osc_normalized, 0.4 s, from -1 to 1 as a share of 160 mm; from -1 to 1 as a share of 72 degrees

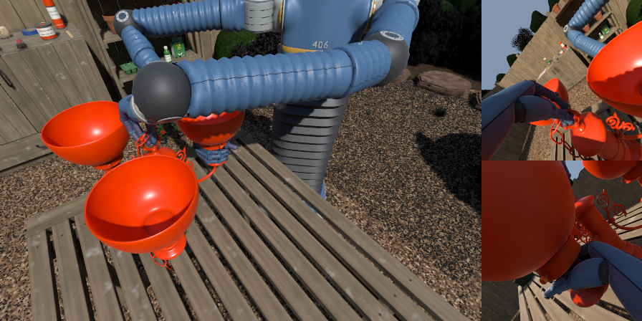R 585 -281 159, 41 91 -1, 91 -41 1, 15, tips 12 15 147, 20 50 140, 6 41 139, -10 52 137. L 718 -423 300, -15 -23 -96, 53 80 -27, 0, tips 16 -38 145, 23 -45 142, 3 -39 140, -10 -55 136. Camera 1111 -133 651, -70 -14 -70, -17 99 -3

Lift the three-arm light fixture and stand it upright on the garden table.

[-0.003, -0.005, 0.115, 0.000, 0.000, 0.000, 1.00, 0.000, 0.000, 0.000, 0.000, 0.000, 0.000, 0.000, -0.008, -0.005, 0.000, 0.000, 0.006, -0.002, -0.002, 0.135, -0.004, 0.000, 0.004, 1.00, 0.000, 0.000, 0.000, -0.001, 0.000, 0.007, 0.002, 0.007, 0.000, -0.001, 0.013, -0.003]
